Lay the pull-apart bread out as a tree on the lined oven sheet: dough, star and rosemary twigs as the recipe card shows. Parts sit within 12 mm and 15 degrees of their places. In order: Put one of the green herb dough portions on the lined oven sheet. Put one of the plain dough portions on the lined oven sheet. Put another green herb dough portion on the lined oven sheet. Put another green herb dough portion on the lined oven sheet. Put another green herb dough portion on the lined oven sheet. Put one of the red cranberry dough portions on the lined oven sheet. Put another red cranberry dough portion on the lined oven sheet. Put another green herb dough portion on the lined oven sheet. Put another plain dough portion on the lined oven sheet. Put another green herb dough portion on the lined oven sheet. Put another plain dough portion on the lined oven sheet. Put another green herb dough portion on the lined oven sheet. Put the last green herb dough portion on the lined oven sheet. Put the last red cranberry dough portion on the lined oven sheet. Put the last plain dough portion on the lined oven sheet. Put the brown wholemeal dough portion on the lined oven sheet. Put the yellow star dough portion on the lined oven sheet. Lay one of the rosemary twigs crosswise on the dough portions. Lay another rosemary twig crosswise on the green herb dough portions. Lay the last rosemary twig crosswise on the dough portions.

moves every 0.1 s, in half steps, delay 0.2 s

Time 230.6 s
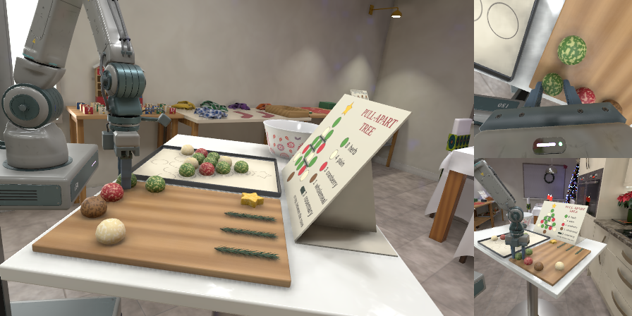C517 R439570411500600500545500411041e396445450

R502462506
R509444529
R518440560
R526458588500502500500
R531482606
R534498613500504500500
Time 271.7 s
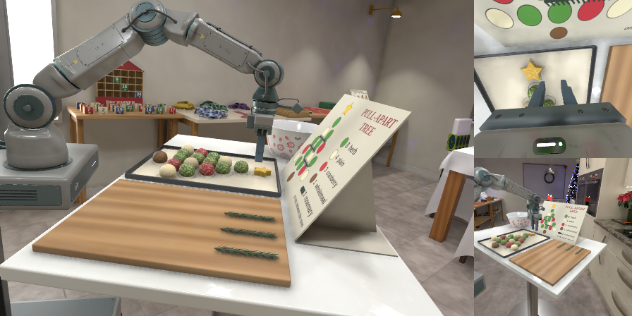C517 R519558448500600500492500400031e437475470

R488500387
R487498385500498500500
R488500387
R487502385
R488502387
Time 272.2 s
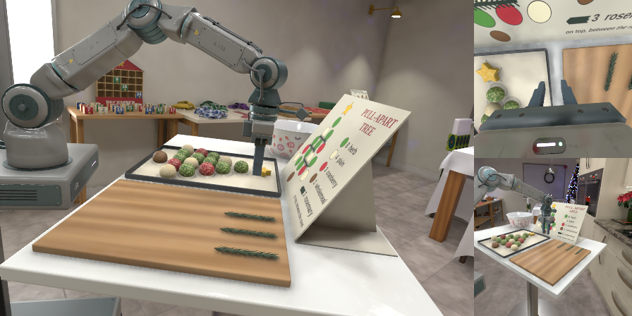C517 R516558419500600500493500400031e439475457

R488500392e514520446
R488502400
R490512416
R493520436
R496526467500498500500
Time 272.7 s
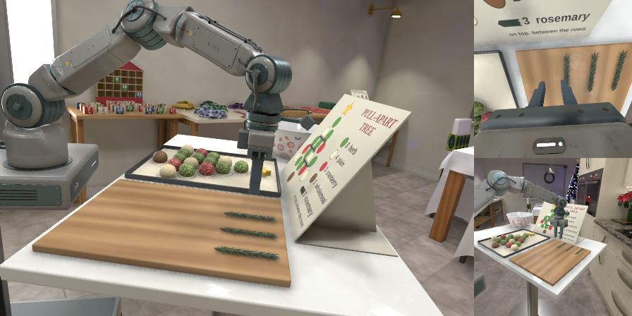C517 R512559392500600500493500400031e442479443

R500524489
R500516500
hold
hold
hold
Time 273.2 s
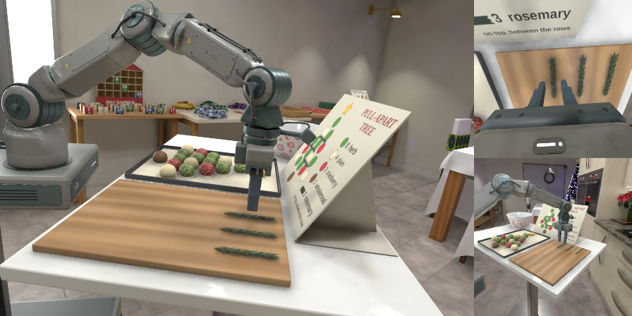C517 R512564385500600500494500400031e444483437

hold
R502512499500504500500
R503524501500506500500
R503530501500506500500
R502524499
R500512500
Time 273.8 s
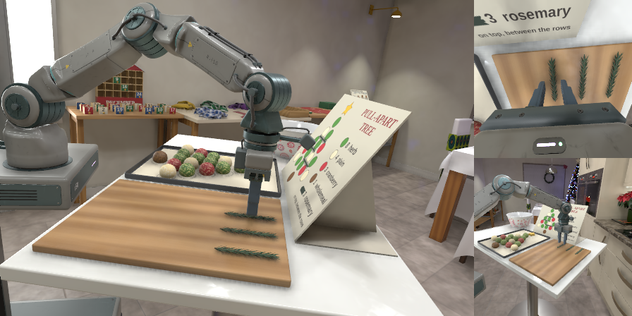C517 R512567386500600500492500400031e445484437

hold
hold
R500500500500500500486
hold
hold
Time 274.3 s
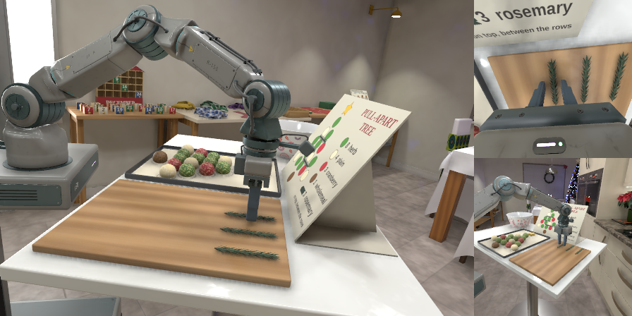C517 R512569386500600500491500400030e445485437

R500502500
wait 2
R500484500
R500464504500502500500
R493444526500512500500
R485440551500524500500
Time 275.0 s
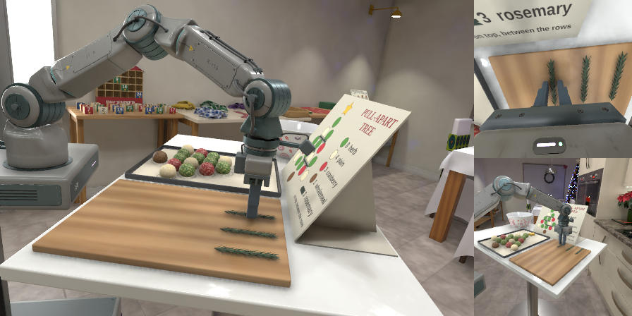C517 R512568386500600500491500400018e445485437

R481456569498532501500
R478480574498538501500
R480496573500540500500e481474563
R481498569500540500500
R481498563500540500500
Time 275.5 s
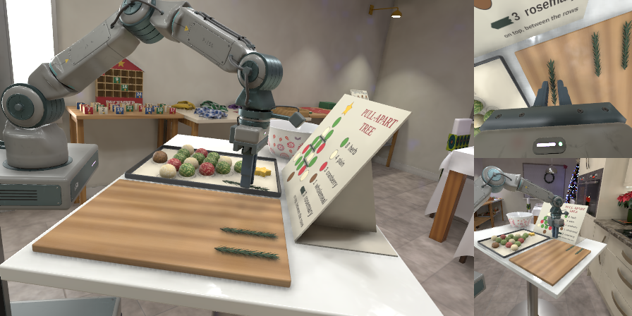C517 R508558400500600500467500406018e440475447

R482500560500540500500
R483500558500540500500
R485500559500540500500
R485500557500540500500
R485500557500540500500
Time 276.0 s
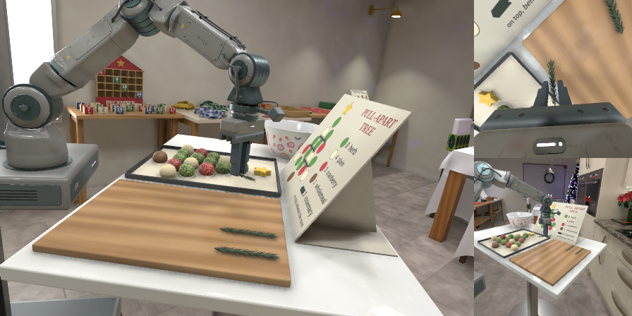C517 R504558416500600500436500423018e435470460

R484498555500540500500
R483500558500540500500
R482500556500540500500
R483500558502540499500e481496546
R484498559502540499500
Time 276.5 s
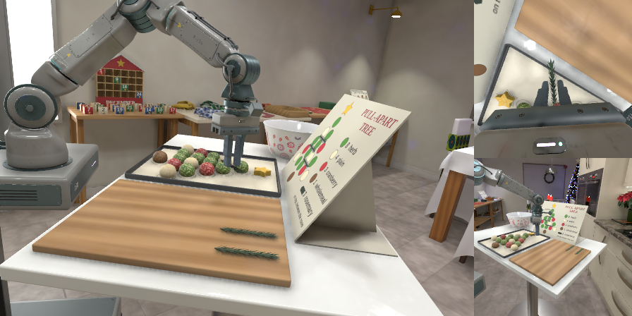C517 R500558430500600499413500450018e429467471

R482500562500540500500
R481500565500540500500
R481500569500540500500
R479500576500540500500
R477502581500536500500
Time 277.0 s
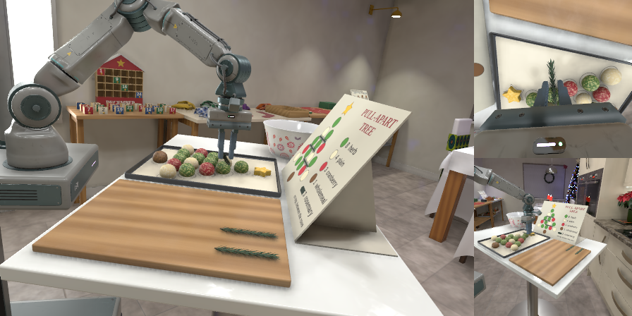C517 R496558446500600500401500484018e423466482

R477506577500528500500
R482512566500520500500
R489520545
R494522524
R498516507
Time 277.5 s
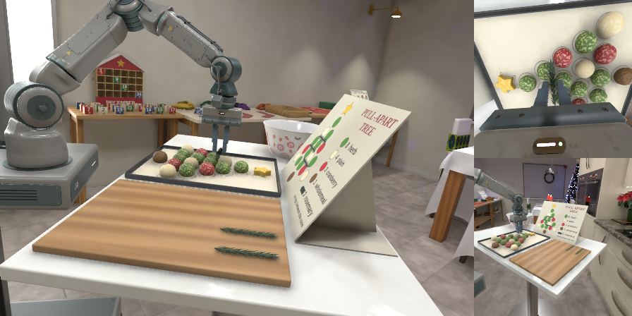C517 R491559464500600500400500509018e415466493

R500510500
hold
hold
R500500500
hold
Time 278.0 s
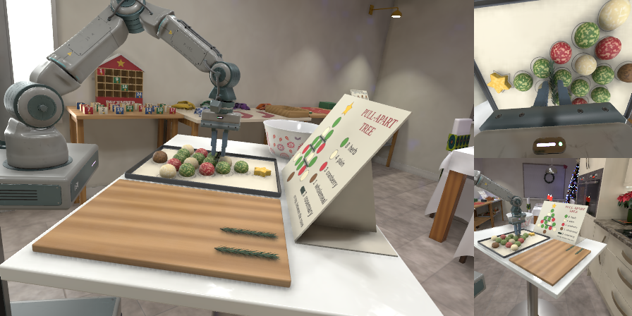C517 R490563466500600500400500509018e415467494

hold
R498504501
R496508501
R498508501500498500500
R500506500500498500510
Re502506506
hold
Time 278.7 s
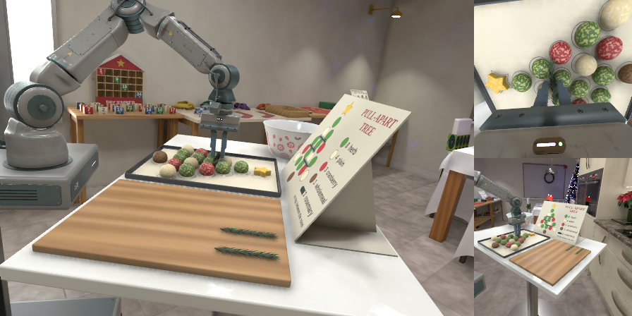C517 R490564466500600500400500508019e415467495

hold
hold
hold
R500482496
R503466484
R510460452500492500500
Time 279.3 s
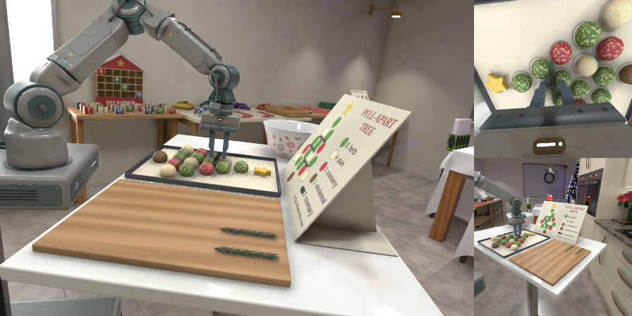C517 R490564466500600500400500508028e416468495

R517470419500480500503
R523484400501470502500
R523494400501462502500
R521500407500460500500
R517500415500460500500e533506451
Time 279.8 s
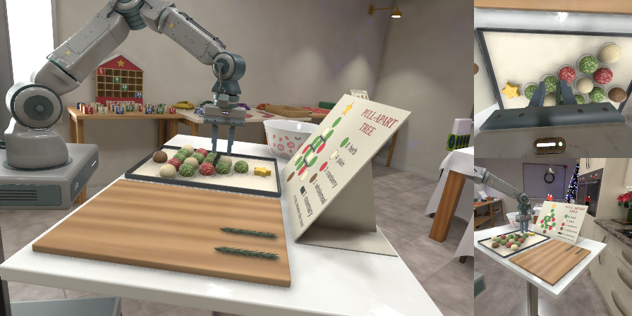C517 R493557450500600500400500493031e419465487

R515500420500460500500e530508455
R517500425500460500500e529510453
R516500428500460500500e527508452
R516500428500460500500
R515500431500460500500
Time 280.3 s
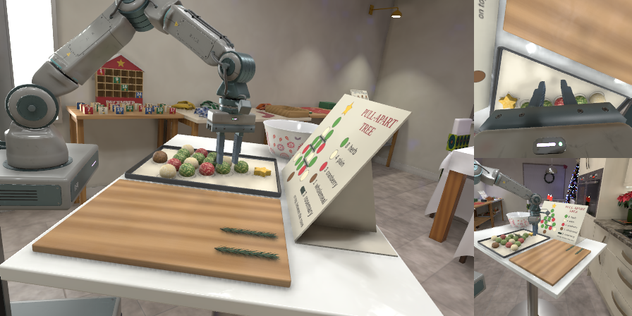C517 R498557429500600500409500459031e427466474

R515502431500460500500
R515500431500460500500
R515500431500458500500
R515500431500458500500
R515500431499460498500
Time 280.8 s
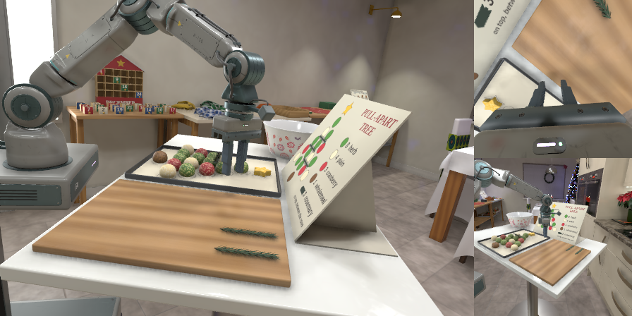C517 R501557411500600500429500430031e434469461

R516500428499460498500
R517500425500460500500
R518500421500460500500e523532442
R519502418500460500500
R519502412500460500500
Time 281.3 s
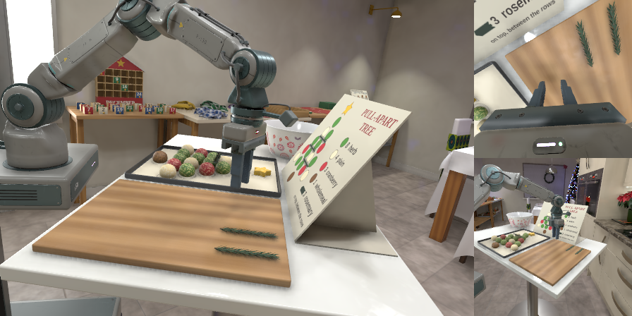C517 R505557393500600500459500409031e438474447

R520504409500464500500
R516516422500470500500
R511528445500476500500
R507532472499486498500
R503528490499494498500
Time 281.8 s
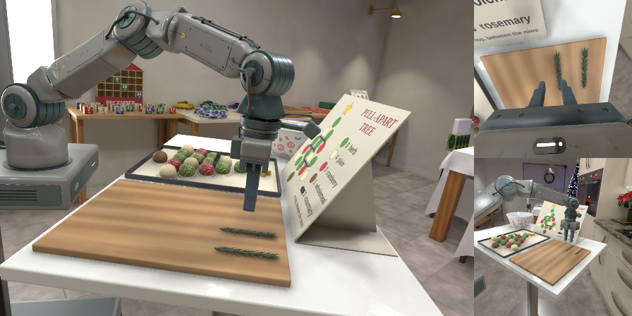C517 R510559372499600500488500401031e443484429

R500516500
hold
hold
hold
R500512500500502500500
R502526499500504500500
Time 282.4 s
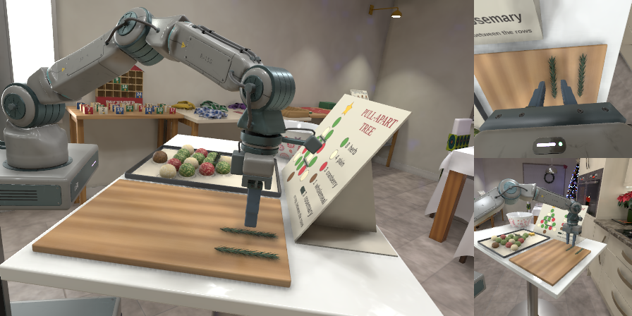C517 R510564369500600500493500400031e445488426

R502530499
R500522500500502500500
R498512501
hold
hold
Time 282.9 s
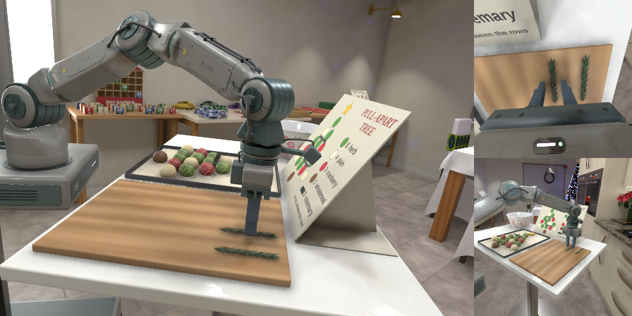C517 R510568369500600500491500400031e446490426

R500500500500500500487
hold
R500502500
hold
hold
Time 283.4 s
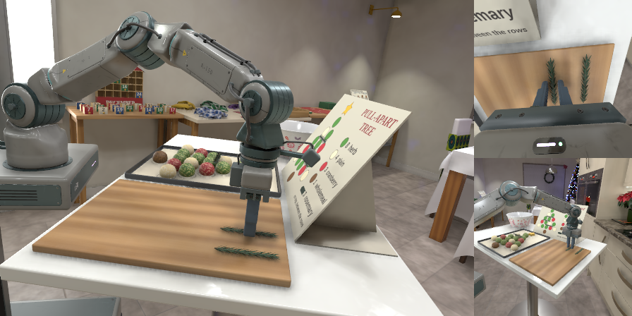C517 R510569369500600500491500400019e446490426

R500502500500500500497
R500502500500500500496
hold
hold
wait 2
R500486500
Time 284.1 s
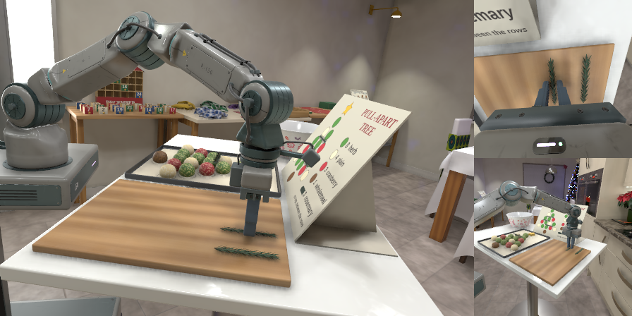C517 R510569369500600500491500400015e446490426

R500474500
R500466500
R500472500
hold
R500494500
hold
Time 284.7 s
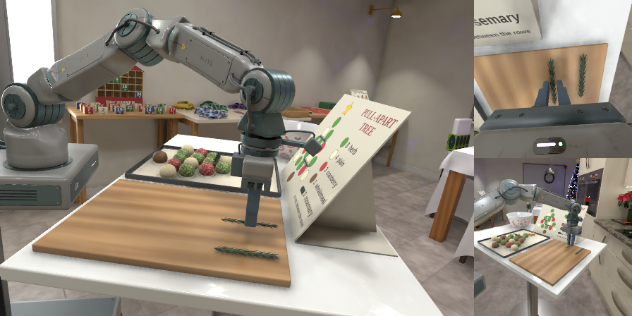C517 R510564369500600500491500400016e445488426

hold
R500500500
R500492504
R497478514
R489470538500506500500
R478474572500516500500
R472482596500528500500
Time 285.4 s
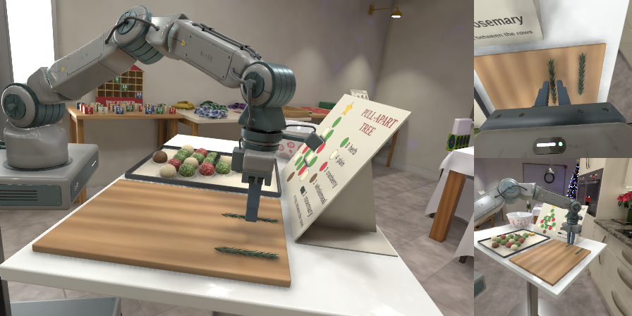C517 R510561370500600500491500400015e444487427

R469492605500534500500
R470498598500540500500
R472500591501540502500e477466575
R474498584501542502500
R476498579500540500500
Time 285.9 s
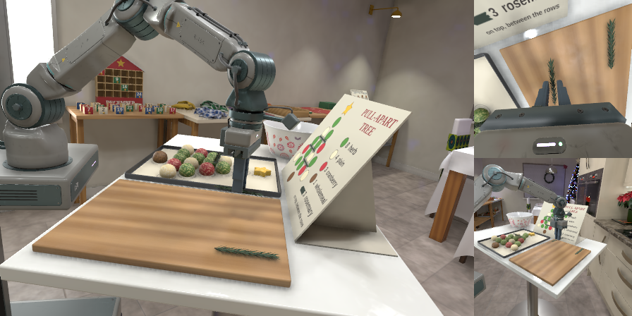C517 R504558392501600500468500405015e437473444

R477500575500540500500
R478500574500540500500
R480500573500542500500
R480498572500542500500
R477498570500540500500
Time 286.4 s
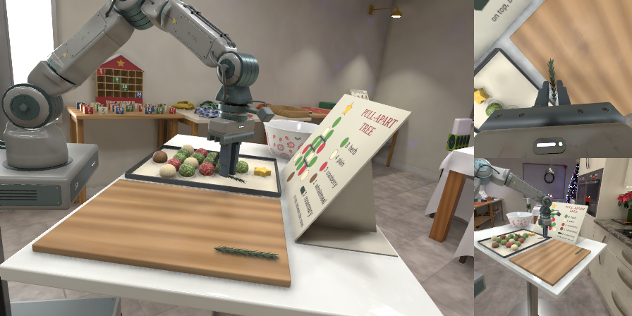C517 R498558413500600500436500423015e431466459

R479500570501540502500
R478500572500540500500
R478500574500540500500
R477498577500540500500e468494552
R477500577500542500500
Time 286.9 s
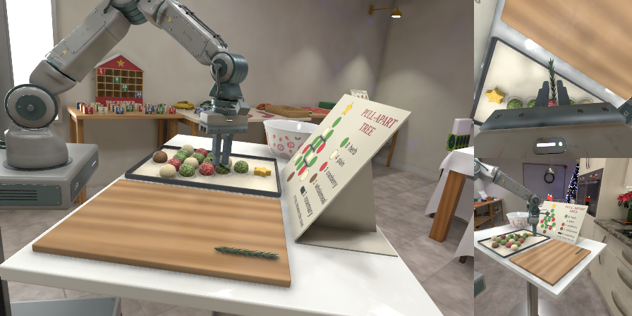C517 R493558431500600500413500450015e423462471

R477502581500542500500
R474500586500540500500
R474498591500540500500
R472500598500538500500
R473504593500532500500
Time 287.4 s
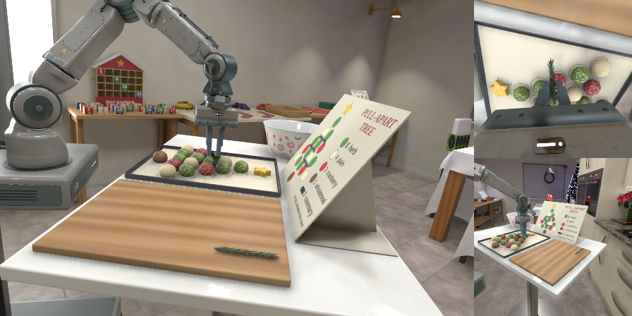C517 R487558451500600500401500484015e414461484

R475510582500522500500
R482516560502512499500e478506534
R490520536e491508522
R495518515
R500514504
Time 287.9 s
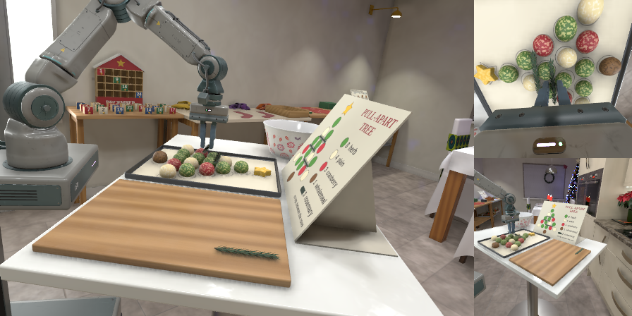C517 R481560473500600500400500508015e405461495

hold
R500504500
hold
hold
hold
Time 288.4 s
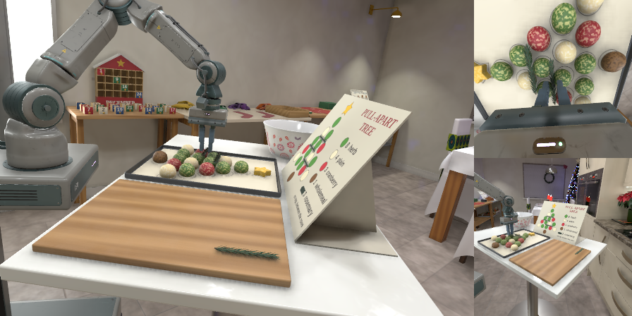C517 R480563475500600500400500508015e405462496

R500502500
R500506500
R500508500
R500506500498500501513
R500504500
R500502500500500500500
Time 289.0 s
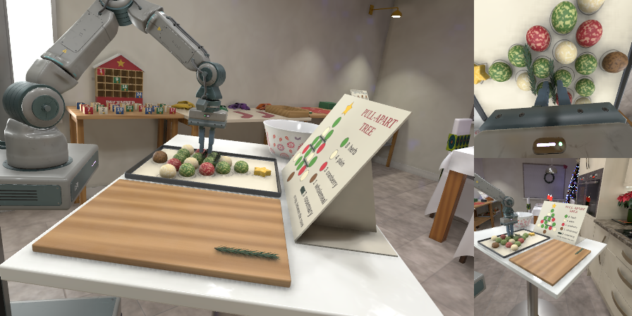C517 R480564475500600500400500508015e406462496

hold
hold
hold
hold
hold
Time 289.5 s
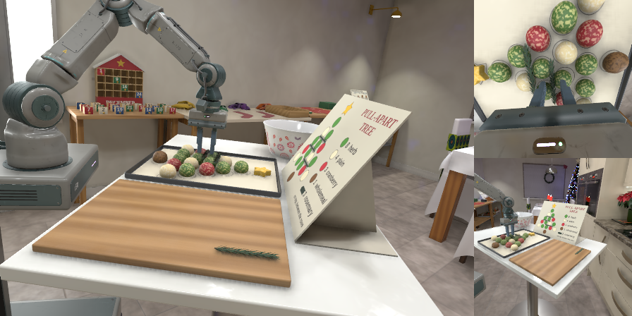C517 R480564475500600500400500508028e406462497

R502482495
R505468483
R510462453500494500500
R518470423500486500503
R526482399501476502500
R527494390501470502500
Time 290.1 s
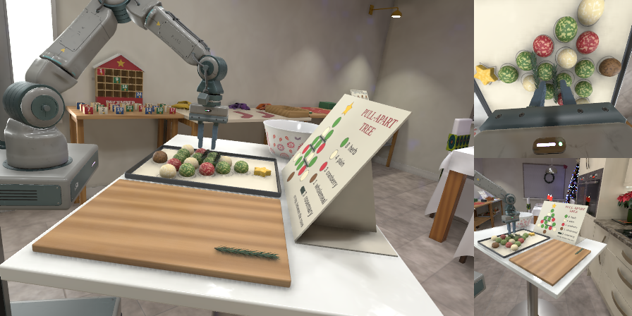C517 R481558469500600500400500506030e406461494

R527500390500464500500
R525500395500462500500e545508449
R524498399500460500500
R523500406500460500500
R522502409500460500500
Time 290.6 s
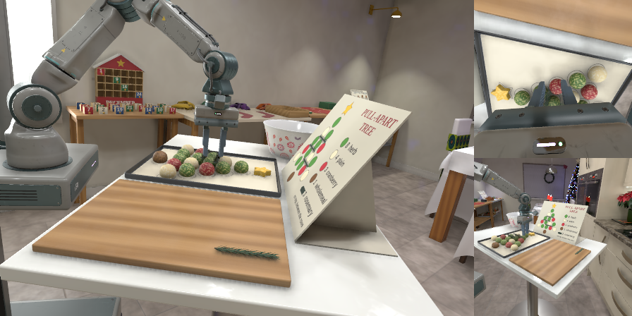C517 R488557442500600500403500477031e416460480

R520500411500462500500
R521500413500462500500
R522500415500460500500
R521500418500460500500
R521500418500460500500
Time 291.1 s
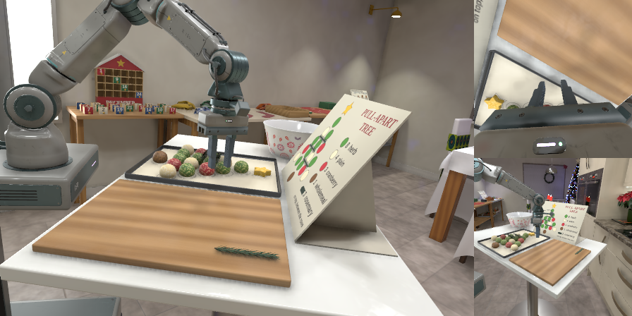C517 R493557419500600500416500445031e426463466

R521500418499460498500e530522448
R520502416500462500500
R522500415500462500500
R521500413500460500500
R522500409499460498500
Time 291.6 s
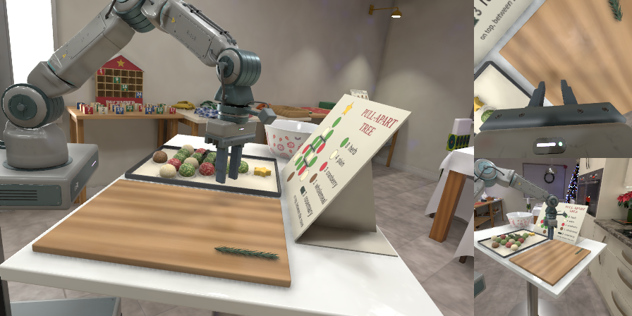C517 R498557398499600500440500420031e434469452

R523502406500460500500
R525502401500462500500
R526500397500462500500
R526500397499466498500
R523504402499468498500
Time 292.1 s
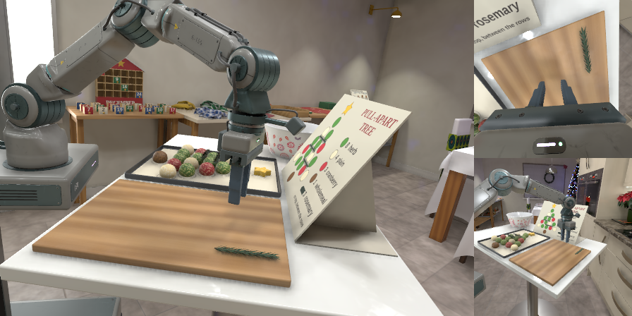C517 R504557374499600500471500404031e440478434

R519518420500476500500
R513528444500482500500
R509530471
R503524490499496498500
R502516499
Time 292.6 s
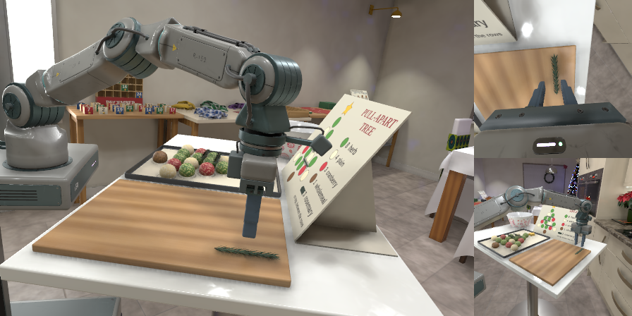C517 R509561354499600500493500400031e444495413

hold
hold
hold
R500512500500502500500
R500524500500506500500
R500530500
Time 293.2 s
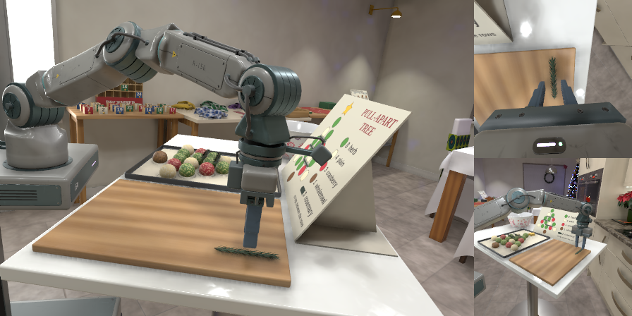C517 R509563353500600500494500400031e444497412

R500522500
R500512500
hold
hold
R500500500500500500486
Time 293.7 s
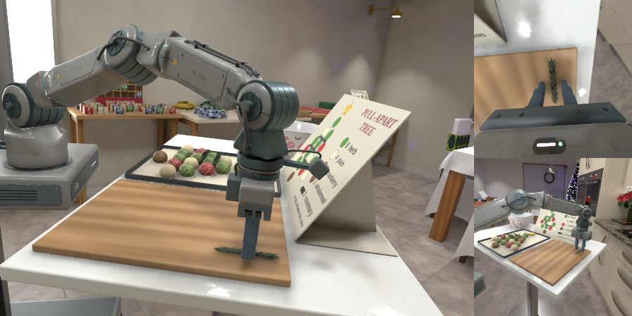C517 R509569353500600500491500400031e445499412

hold
R500502500
hold
hold
hold
R500482500e502498506
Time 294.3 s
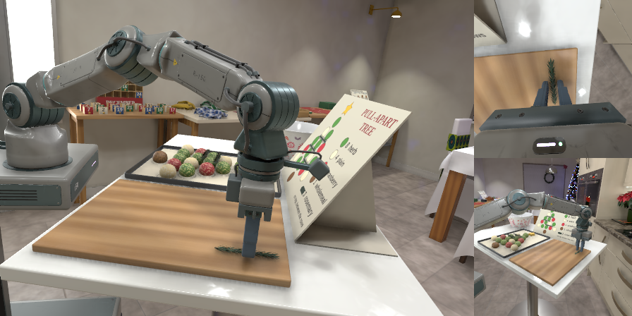C517 R509569353500600500491500400018e445499412

R498462507500502500500
R487444535500510500500
R473446565500520500500
R462460593500530500500
R457484603500536500500
R457496601500540500500
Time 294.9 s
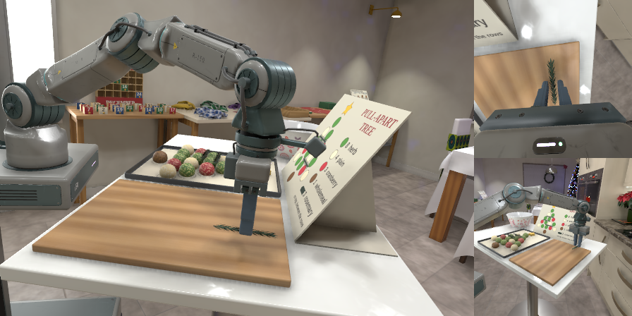C517 R507560359500600500485500401018e443490419

R459498596498542501500
R463498590501542502500
R466500585501542502500e473464572
R466500581500542500500e474468569
R466500581500542500500
